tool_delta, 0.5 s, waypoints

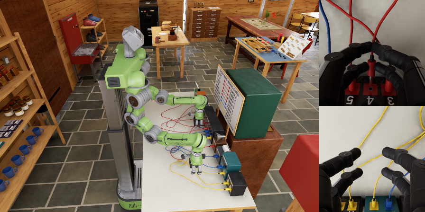R 194 1020 755, 0 100 0, -5 0 100, 31, tips 18 -23 147, 18 23 146, -18 23 147, -18 -24 147. L 290 1070 1230, -3 100 0, -6 0 100, 0, tips 19 4 145, 18 -5 145, -18 -11 145, -18 11 145. Base. Camera 1918, -1 57 82, 100 3 0

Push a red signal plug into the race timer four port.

R500500500500500500499t500500500i500500500m500500500r500500500 L484499499500500499500t500470478i500543464m500544467r500455465 B500500500
